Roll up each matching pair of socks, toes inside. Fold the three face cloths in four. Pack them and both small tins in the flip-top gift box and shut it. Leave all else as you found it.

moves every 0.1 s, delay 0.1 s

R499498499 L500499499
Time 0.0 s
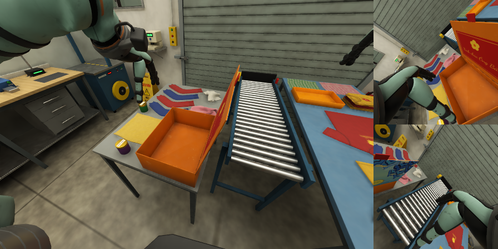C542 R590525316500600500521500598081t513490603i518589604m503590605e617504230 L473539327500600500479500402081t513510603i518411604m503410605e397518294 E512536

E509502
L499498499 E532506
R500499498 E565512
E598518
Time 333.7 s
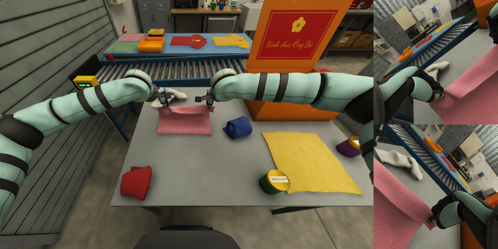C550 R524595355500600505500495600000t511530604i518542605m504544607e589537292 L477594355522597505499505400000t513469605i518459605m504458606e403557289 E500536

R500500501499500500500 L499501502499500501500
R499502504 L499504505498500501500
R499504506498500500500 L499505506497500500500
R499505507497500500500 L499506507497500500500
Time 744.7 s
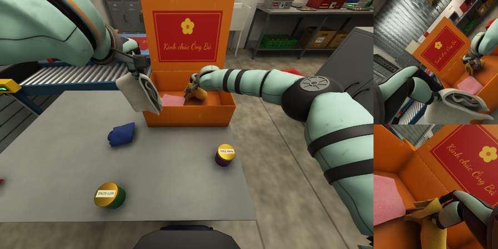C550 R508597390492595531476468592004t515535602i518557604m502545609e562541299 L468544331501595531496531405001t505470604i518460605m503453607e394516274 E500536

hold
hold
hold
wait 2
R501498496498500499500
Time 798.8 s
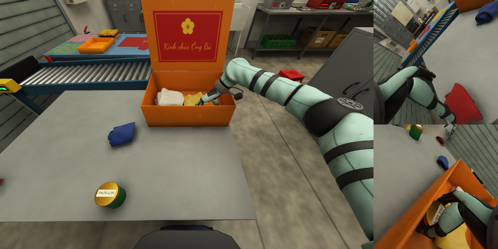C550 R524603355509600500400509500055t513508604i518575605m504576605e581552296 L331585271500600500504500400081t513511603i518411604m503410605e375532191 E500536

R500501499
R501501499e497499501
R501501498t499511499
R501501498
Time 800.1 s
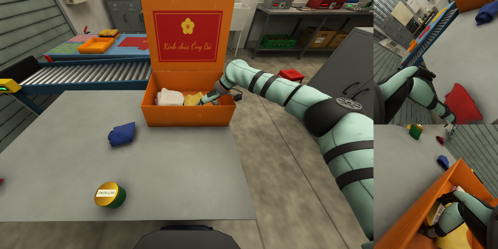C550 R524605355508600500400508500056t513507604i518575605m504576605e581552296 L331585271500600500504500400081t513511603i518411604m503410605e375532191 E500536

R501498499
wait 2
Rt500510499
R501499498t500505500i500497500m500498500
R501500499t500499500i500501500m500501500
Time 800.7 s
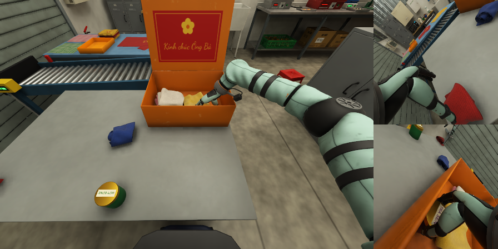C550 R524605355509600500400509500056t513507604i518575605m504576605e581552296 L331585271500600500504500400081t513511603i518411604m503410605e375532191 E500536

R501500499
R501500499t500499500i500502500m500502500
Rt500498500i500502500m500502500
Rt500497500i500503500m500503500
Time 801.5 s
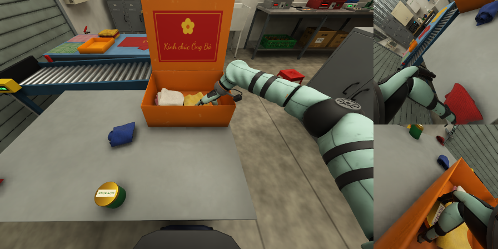C550 R524605355509600500400509500080t513494604i518586605m503586606e581553296 L331585271500600500504500400081t513511603i518411604m503410605e375532191 E500536

hold
Ri500499500
hold
R501498498
hold
R501498499
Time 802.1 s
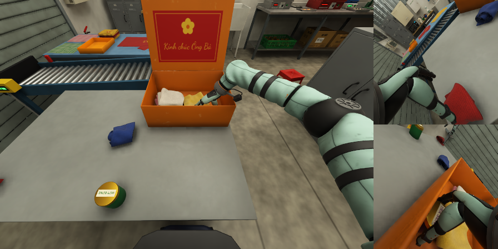C550 R524605355509600500400509500081t513492604i518586605m503586606e581553296 L331585271500600500504500400081t513511603i518411604m503410605e375532191 E500536

hold
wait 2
R501498498
hold
R501498499
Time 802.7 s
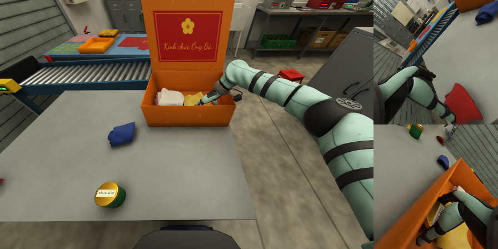C550 R524605355509600500400509500081t513492604i518586605m503586606e581553296 L331585271500600500504500400081t513511603i518411604m503410605e375532191 E500536

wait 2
R501497499t500501500
R501492499t500498500i500502500m500502500
R501485499
R501480498500501500500
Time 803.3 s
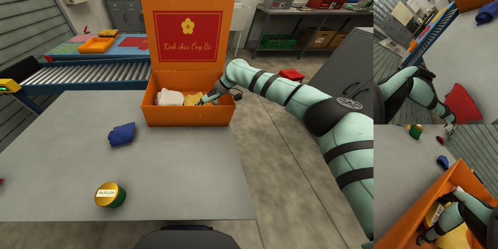C550 R524603355509600500400509500081t513492604i518587605m503587606e581552296 L331585271500600500504500400081t513511603i518411604m503410605e375532191 E500536

R501478498500502500500
R501476498500502500500
R501475499500502500500
R499472498500502500500
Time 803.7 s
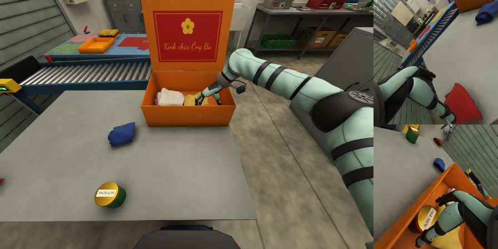C550 R524595355509600500400509502081t513490604i518588605m503588606e582547296 L331585271500600500504500400081t513511603i518411604m503410605e375532191 E500536

R498470496500503500500
R497467494500504500500
R496467492500504500500e500481499
R494473491500503501500e500483498
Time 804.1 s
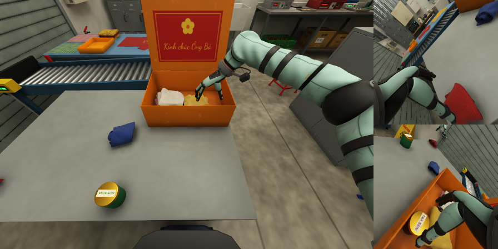C550 R523582354509600500401509507081t513490603i518588605m503588606e583540295 L331585271500600500504500400081t513511603i518411604m503410605e375532191 E500536

R493481489
R490488486
R486494483
R480496478
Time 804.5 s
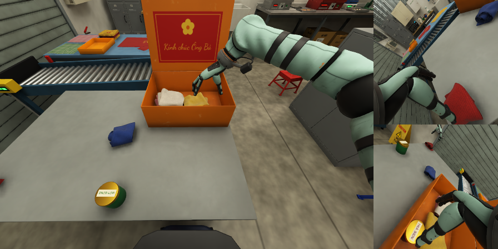C550 R519574350508600500401508510081t513490603i518588605m503588606e585535294 L331585271500600500504500400081t513511603i518411604m503410605e375532191 E500536

R476497472
R472497468500499500500
R469498465
R468498464499499500500
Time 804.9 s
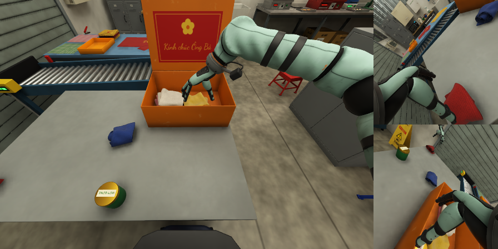C550 R508573338509600500401509509081t513490603i518588605m503588606e585532293 L331585271500600500504500400081t513511603i518411604m503410605e375532191 E500536

R468498464e488490502
R468498465500498501500e486489502
R469498466
R471498467
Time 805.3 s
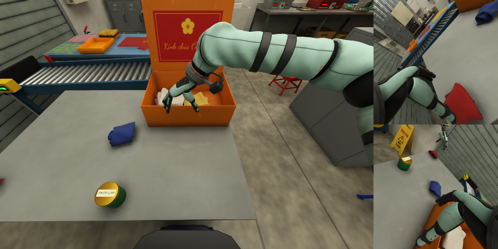C550 R496573325509600500401509508081t513490603i518588605m503588606e580528294 L331585271500600500504500400081t513511603i518411604m503410605e375532191 E500536

R472500468499498500500
R470501467
R469502467500498501500
R469503466
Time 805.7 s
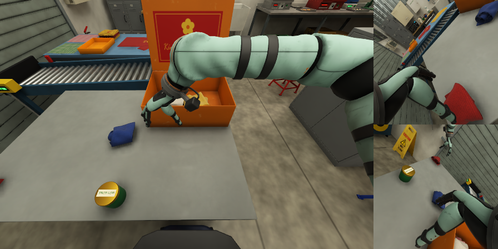C550 R480573309509600499401509505081t513490603i518588605m503588606e571524295 L331585271500600500504500400081t513511603i518411604m503410605e375532191 E500536

R469504465500498501500
R469504466
R470505467500498500500
R471507468
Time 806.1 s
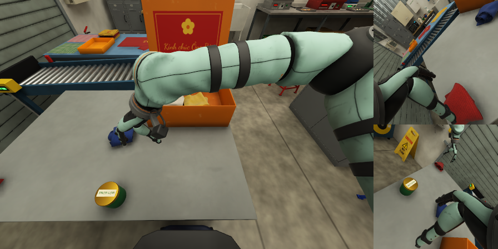C550 R466575294509600500400509503081t513490603i518588605m503588606e558521296 L331585271500600500504500400081t513511603i518411604m503410605e375532191 E500536

R473507470500499501500
R476507472500499501500e471498495
R479507475500499501500e473498494
R483508479500499501500e476502495
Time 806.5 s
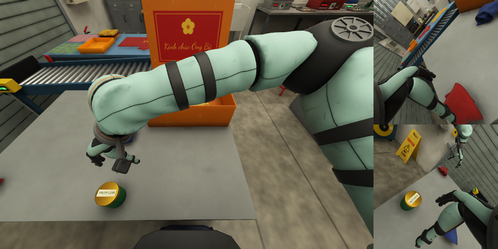C550 R454579281509600500400509501081t513490603i518588605m503588606e544519293 L331584271500600500504500400081t513511603i518411604m503410605e376532191 E500536

R486508482e480502495
R489510484
R491512486
R493516488
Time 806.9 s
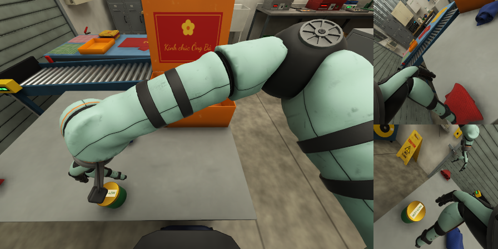C550 R447584274509600500400509500081t513490603i518588605m503588606e536520292 L331585271500600500504500400081t513511603i518411604m503410605e375532192 E500536

R494516490
R495514492
R497510494
R499505496
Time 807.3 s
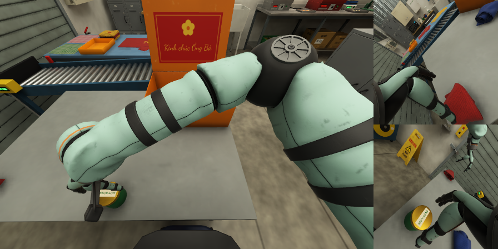C550 R443591270509600500400509500081t513490603i518588605m503588606e530523291 L331585271500600500504500400081t513511603i518411604m503410605e376532192 E500536

hold
hold
hold
R501504499
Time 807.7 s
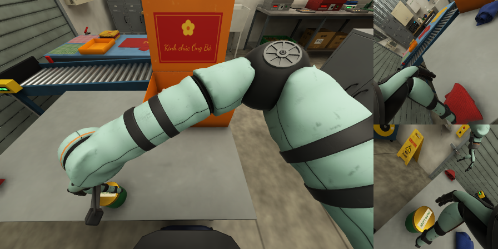C550 R443593269508600500400508500081t513490603i518588605m503588606e529524291 L331585271500600500504500400081t513511603i518411604m503410605e375532192 E500536

R501510499
R501514499
R501516499
R501516498
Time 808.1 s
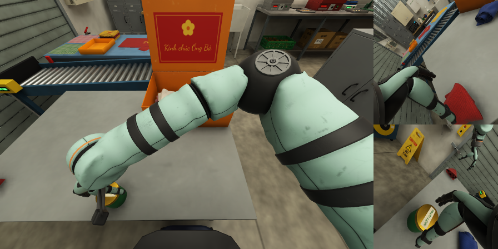C550 R443597269508600500400508500081t513490603i518588605m503588606e529527291 L331585271500600500504500400081t513511603i518411604m503410605e376532192 E500536

R501516499
R501514499
R500509498
R500504499500500500500
